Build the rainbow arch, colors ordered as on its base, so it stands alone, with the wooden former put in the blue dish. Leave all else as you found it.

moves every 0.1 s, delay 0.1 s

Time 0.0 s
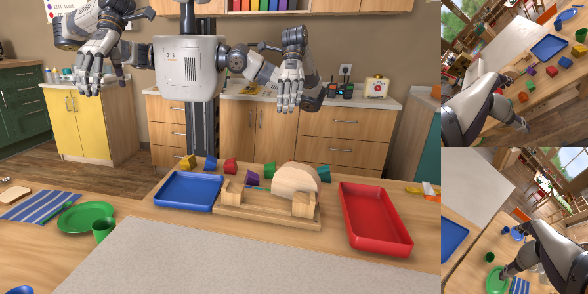C522 R429528420500600500474500403096t515488623i521606624m504606625r487607622l472604602e372498496 L548549459500600500526500597096t515512623i521394624m504394625r487393622l472396602e594558527

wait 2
Li501500500r500511501l500502501
Li502500500m501500500r500542494l502524507
Lm502500500r502564467l506554496
Li502500500r503552448l507562468
Lr502524454l504539454
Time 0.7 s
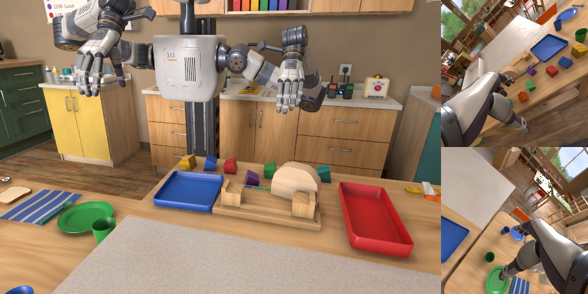C522 R429529420500600500474500403096t515488623i521606624m504606625r487607622l472604602e372498496 L548549459500600500526500597096t515512623i523395624m505394625r488448604l476435606e594558527

Lr501504475l502513462
Ll500499483
Lr500500498
R500498500 L500498500r500500498l501500498
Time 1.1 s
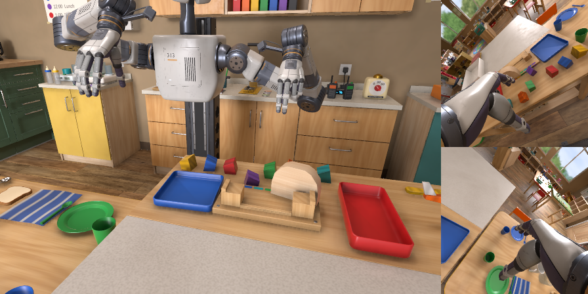C522 R429528420500600500474500403096t515488623i521606624m504606625r487607622l472604602e372498496 L548549459500600500526500597096t515512623i524395624m506394625r490460568l478461561e594558527

R500494500e500494500 L500494500e500494500
R500487500e500487500 L500487500e500487500
R500480500e500480500 L500481500e500480501
R500475500e500476500 L500475500e500476499
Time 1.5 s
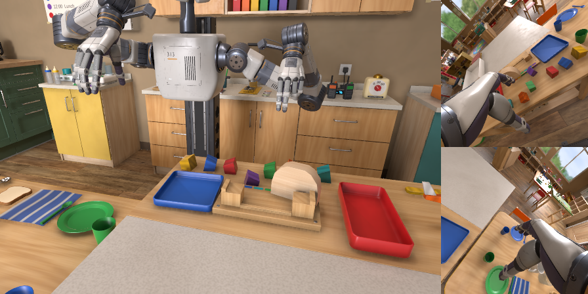C522 R429525420500600500474500403096t515488623i521606624m504606625r487607622l472604602e372494496 L548546459500600500526500597096t515512623i524395624m506394625r490460566l479461560e594554526

R500470500e501473500 L500470500e501472497
R500470500e501473500 L500470500e501471497
R500473500e500474500 L500473500e501473499
R500476500e500475500 L500476500e500475500
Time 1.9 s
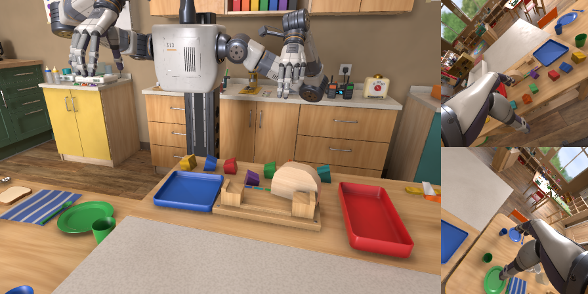C522 R429516420500600500474500403096t515488623i521606624m504606625r487607622l472604602e373486496 L548536459500600500526500596096t515512623i524395624m506394625r490460566l479461560e594546526

R500476500e500475500 L500476500e500476500
R500477500e500476500 L500477500e500477501
R500477500e500477500 L500477500e500477500
R500479500e500478500 L500478500e500478500
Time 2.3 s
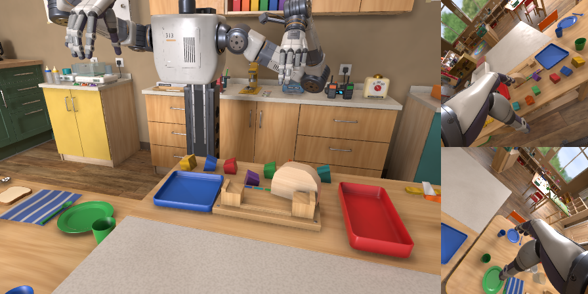C522 R429507420500600500474500403096t515488623i521606624m504606625r487607622l472604602e373477496 L548527459500600500526500597096t515512623i524395624m506394625r490460566l479461560e594536526

R500478500e500478500 L500477500e500478500
R500477500e500477500 L500477500e500477500
R500477500e500477500 L500477500e500477500
R500478500e500478500 L500479500e500478501
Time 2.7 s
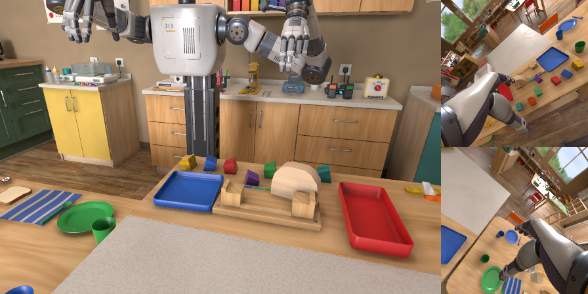C522 R429497420500600500474500403096t515488623i521606624m504606625r487607622l472604602e373466496 L548517459500600500526500597096t515512623i524395624m506394625r490460566l479461560e594526526

R500479500e500479500 L500479500e499479501
R500477500e500477500 L500477500e500477500
R500477500e500477500 L500477500e500477500
R500480500e499478500 L500480500e499480501
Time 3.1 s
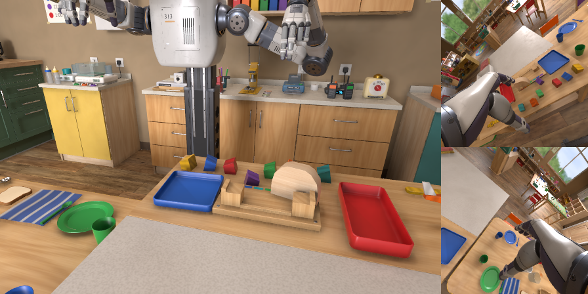C522 R429489420500600500474500403096t515488623i521606624m504606625r487607622l472604602e373458496 L548509459500600500526500597096t515512623i524395624m506394625r490460566l479461560e594517526

R500487500e499483499 L500486500e498485504
R500494500
hold
hold
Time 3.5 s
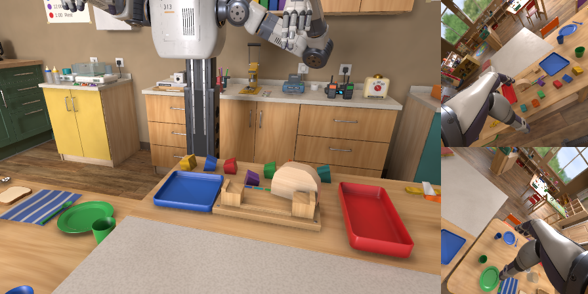C522 R429484420500600500474500403096t515488623i521606624m504606625r487607622l472604602e372454496 L548504459500600500526500597096t515512623i524395624m506394625r490460566l479461560e594513527

hold
hold
hold
B500502498
B500508490
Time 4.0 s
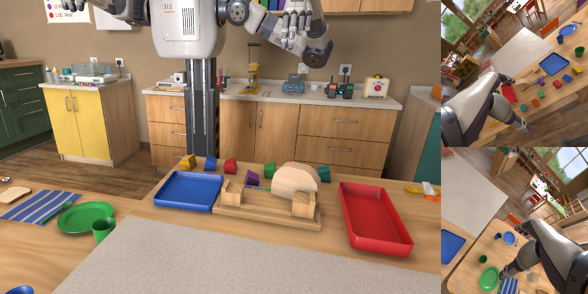C522 R429484420500600500474500403096t515488623i521606624m504606625r487607622l472604602e372454496 L548504459500600500526500597096t515512623i524395624m506394625r490460566l479461560e594513526

B500518479
B500529467
B499539457
B498547448
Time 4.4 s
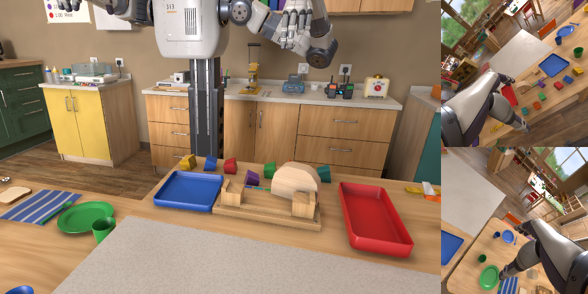C522 R426484421500600500467500405096t515488623i521606624m504606625r487607622l472604602e376454501 L548504452500600500533500595096t515512623i524395624m506394625r490460566l479461560e600513514

B496555439
B493562432
B489567427
B485569424
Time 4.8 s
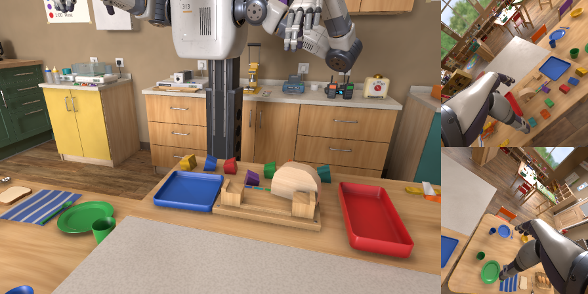C522 R424484425500600500451500413096t515488623i521606624m504606625r487607622l472604602e389454515 L549504434500600500549500587096t515512623i524395624m506394625r490460566l479461560e611513485

B481570422
B478569422
B475566424
B472561427
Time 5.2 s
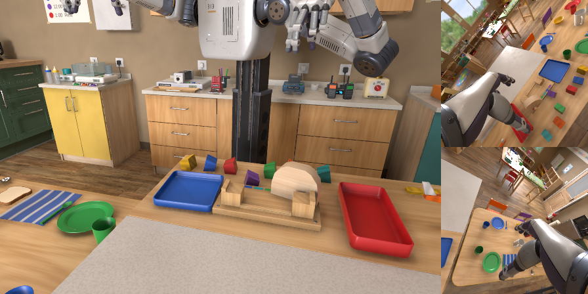C522 R425484437500600500433500425096t515488623i521606624m504606625r487607622l472604602e410454532 L548504418500600500567500575096t515512623i524395624m506394625r490460566l479461560e620513455

B471555432
B472547439
B474539447
B477531456
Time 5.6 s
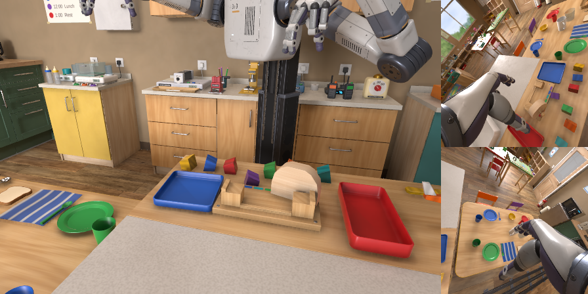C522 R428484451500600500421500439096t515488623i521606624m504606625r487607622l472604602e431454548 L547504410500600500579500561096t515512623i524395624m506394625r490460566l479461560e624513435

B482522467
B488515478
B495507490
hold
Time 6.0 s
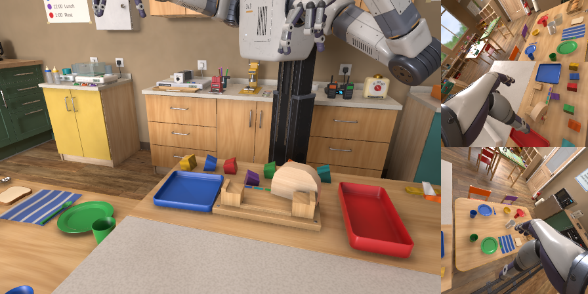C522 R431484459500600500416500446096t515488623i521606624m504606625r487607622l472604602e439454554 L545504408500600500584500554096t515512623i524395624m506394625r490460566l479461560e624513428

hold
hold
hold
hold
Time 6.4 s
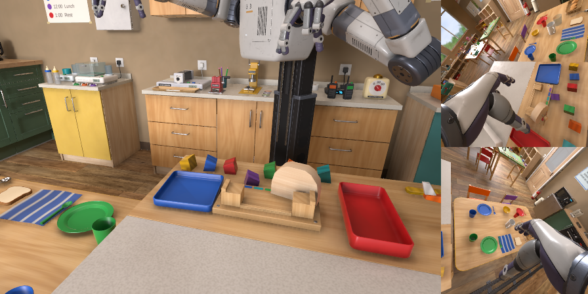C522 R430484460500600500416500446096t515488623i521606624m504606625r487607622l472604602e439454554 L544504408500600500584500554096t515512623i524395624m506394625r490460566l479461560e624513428

hold
hold
hold
hold
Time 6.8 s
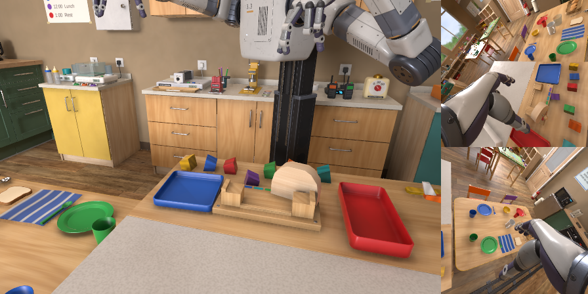C522 R430484459500600500416500446096t515488623i521606624m504606625r487607622l472604602e439454554 L545504408500600500584500554096t515512623i524395624m506394625r490460566l479461560e624513428

hold
L501509498500498500500t500497501i500504501m500504500
L501520496500495500500t500488501i500514501m500512500
L501533494500492500500m500512500
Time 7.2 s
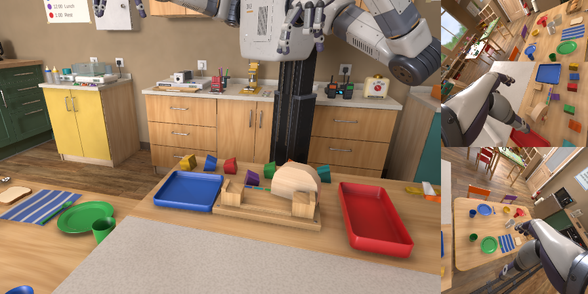C522 R430484460500600500416500446096t515488623i521606624m504606625r487607622l472604602e439454554 L545506408500600500584500555096t515511623i524397625m506396625r490460566l479461560e624515430

L502541492500490500500t500494500i500504500m500505500
L503549490500488500500t500496500i500501500m500504500
L503554489500487500500t500496501i500502500l500500499
L502555489500487500500t500487501i499508500m500507500r500499498l500500498
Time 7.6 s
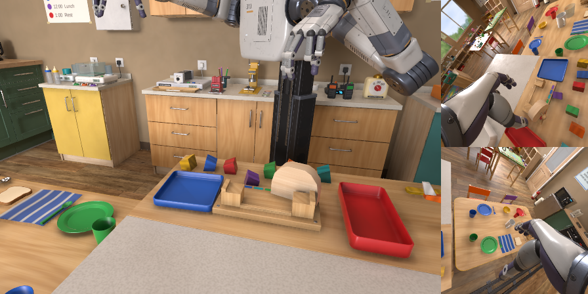C522 R430484460500600500416500446096t515488623i521606624m504606625r487607622l472604602e439454554 L546522405500600500575500566079t515500624i524406626m506406625r490460566l479461560e627525440

L502556489499487500500t500495500i500501500m500502500r500499500l500500499
L502555489499487500500t500487500i500504501m500506500r500499498l500499498
L503555490499487500500t500506499i500497500m500498500r500500501l500500501
L502552491500488500500e501514525
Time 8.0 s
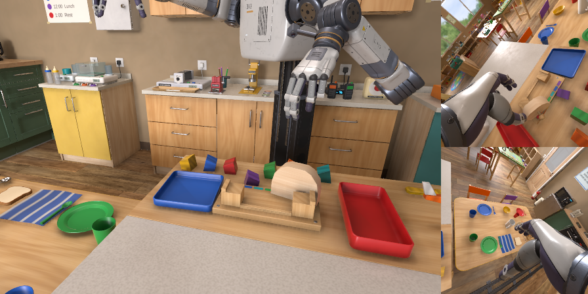C522 R430484460500600500416500446096t515488623i521606624m504606625r487607622l472604602e439454554 L546541401500600500565500576066t515492625i524410626m506410625r490459565l479461558e629531449

L502549493500490500500e500513522
L501539495500493500500
L501530497
L500518498
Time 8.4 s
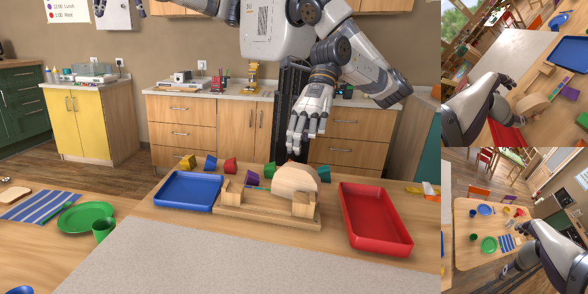C522 R430484460500600500416500446096t515488623i521606624m504606625r487607622l472604602e439454554 L547560398500600500554500584074t515498624i523409626m506408625r490460566l479461559e628537459

L501511499
hold
hold
hold
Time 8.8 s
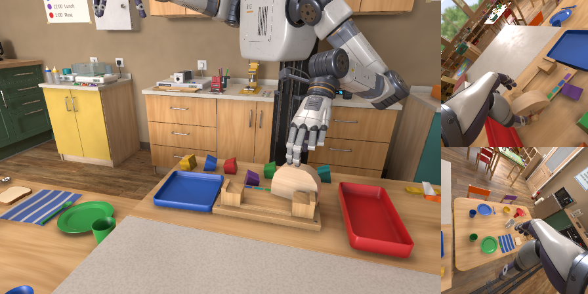C522 R430484460500600500416500446096t515488623i521606624m504606625r487607622l472604602e439454554 L547564398500600500553500585075t515498624i523409626m506408625r490460566l479461559e628538460

L500510500t500494500i500505500m500506500
L500519500500499500500i500511500m500512500
L500526500t500494500
L500523500t500495500i500504500m500505500
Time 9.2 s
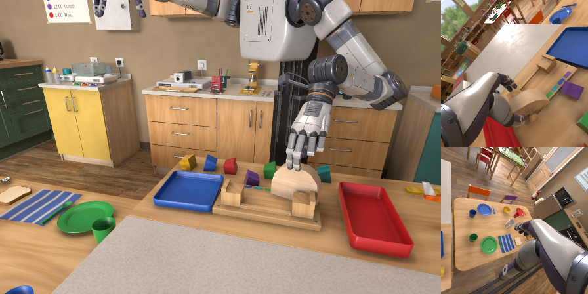C522 R430484460500600500416500446096t515488623i521606624m504606625r487607622l472604602e439454554 L547570398500600500553500585060t515493624i523418626m506418625r490460566l479461559e628539462

L500519500t500495500i500502500m500502500
L500513500t500499500i501500500
Lt500493500i500505499m500504499r500500499l500500499
Lt500499500i500501500m500501500r500501500l501500500
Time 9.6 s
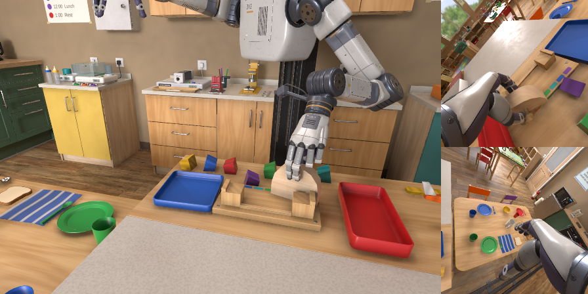C522 R430484460500600500416500446096t515488623i521606624m504606625r487607622l472604602e439454554 L547575398500600500553500585054t515489624i524420626m506420625r490460566l479461559e628540465

Lt500490499i499504499m500504499r500500499l500500499
L500500501t500501500i500498500m501498500r500500501l500500501
Lt500501500
Lt500491501i500511501m500511501
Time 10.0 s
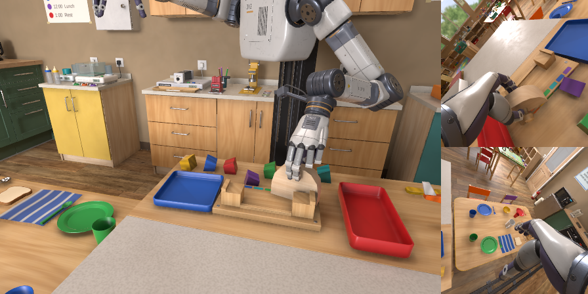C522 R430484460500600500416500446096t515488623i521606624m504606625r487607622l472604602e439454554 L547575398500600500553500585049t515485624i523420625m506421625r490460566l478461560e628540465

Lt500488500i500512500m500511500
Li500512500m500512500
Lt500497500i500504500m500499500
Lt501488497i499507498m500506498r500500498l501500499
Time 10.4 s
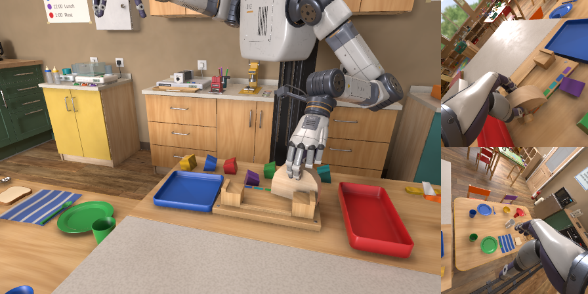C522 R430484460500600500416500446096t515488623i521606624m504606625r487607622l472604602e439454554 L547575398500600500553500585033t515478625i524430626m507430626r490460566l478461560e628540465

Lt502475492i499513496m499512495r500500497l501500497
Lt503466487i498518494m499518493
Lm499516494r500500497l501500497
L500495499i498518495m499517494r500500497l501500497
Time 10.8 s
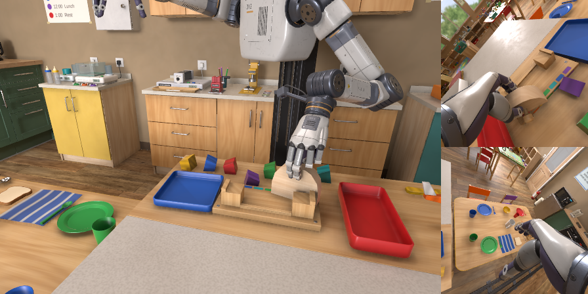C522 R430484459500600500416500446096t515488623i521606624m504606625r487607622l472604602e439454554 L547575398500600500553500585030t515476624i524431625m506430625r490460564l479461557e628540465

L500486499r500500497
L499473499t504468488r500500497l500500498
L497462498500499500500r500500497l500500498
L489462494500495501500
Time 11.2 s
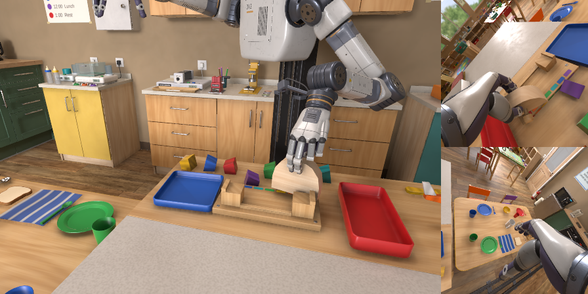C522 R430484460500600500416500446096t515488623i521606624m504606625r487607622l472604602e439454554 L547567397500600500552500585030t515476624i524431626m506431625r490460560l479461554e628539461

L476473487501489503500r500499497l500499498
L465487481502484505500
L462496479502483505500
L467502482502485504500
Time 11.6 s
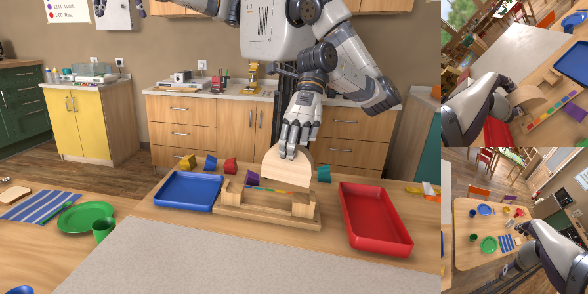C522 R430484459500600500416500446096t515488623i521606624m504606625r487607622l472604602e439454554 L536560392495600502537500593030t515476624i524431626m506431625r491459557l479460552e615543451

L477507488501489503500r499499499l500499499
L486509493500493502500
L494508497500497501500
L498505499i497519494r500498499l500499500
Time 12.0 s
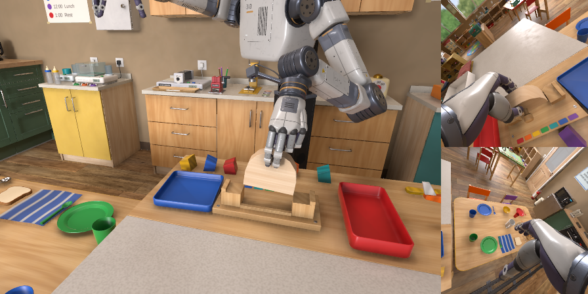C522 R430484460500600500416500446096t515488623i521606624m504606625r487607622l472604602e439454554 L529563388492600502527500596030t515476624i524431626m506431625r490459556l478459551e607546449

hold
hold
L500500500
hold
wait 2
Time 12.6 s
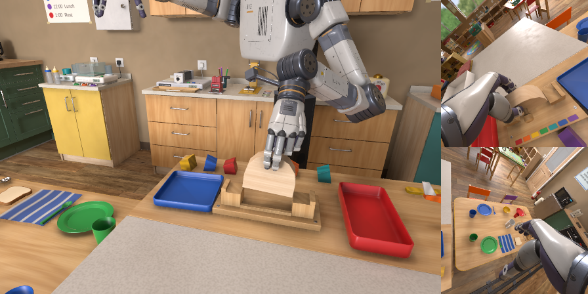C522 R430484459500600500416500446096t515488623i521606624m504606625r487607622l472604602e439454554 L529564388492600502527500596030t515476624i523431626m506431625r490457556l478458551e607546450

L499501499
L499504499
L499508499
L501508500
L502506500500500499500
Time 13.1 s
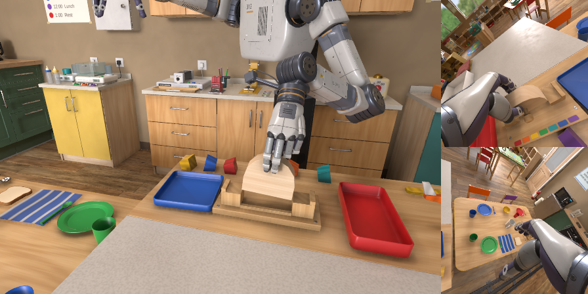C522 R430484460500600500416500446096t515488623i521606624m504606625r487607622l472604602e439454554 L529566388492600502527500596030t515476624i523431626m506431625r490457556l478458551e607546450

L500506500499500497500
L497509501499500495500
L495514502499500494500
L495516501499500495500
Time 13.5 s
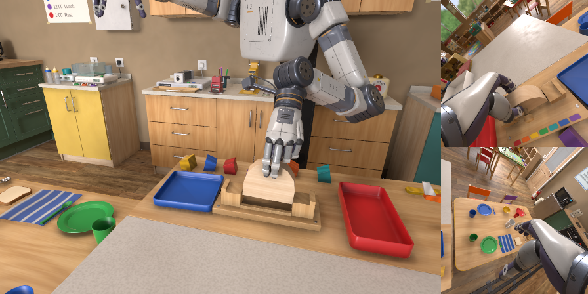C522 R430484460500600500416500446096t515488623i521606624m504606625r487607622l472604602e439454554 L529569388496600502527500596030t515476624i523431626m506431625r490457556l478458551e606546450

L496516501499500496500e498500500
L498513501
L500508500
L500505500
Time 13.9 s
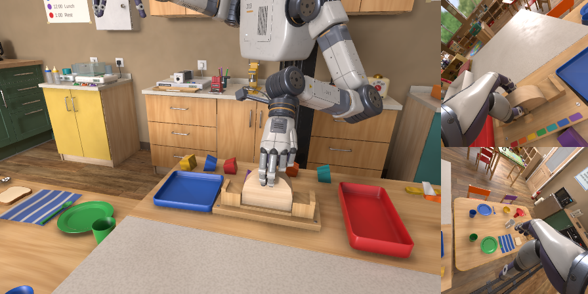C522 R430484459500600500416500446096t515488623i521606624m504606625r487607622l472604602e439454554 L527575388501600500527499596030t515476624i523431626m506431625r490457556l478458551e605547450

L500502500
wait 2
Lt501483496i499510498m500509497
Lt500501500i500501500m500501500
L500499500t500502500i500498500m500498500
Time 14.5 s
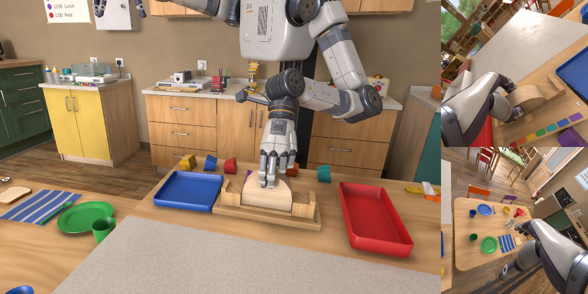C522 R430484460500600500416500446096t515488623i521606624m504606625r487607622l472604602e439454554 L527575388500600500527500596031t515476624i523431626m506431625r490457556l478458551e605547451

L500498500t500504500i500496500m500496500
L500492500t500509500i500490500m500489500r500501502l500501501
L500484500t500522499i500479499m500478499r500503503l500500503
L499474504t500518500m500482500r500501505l501502504
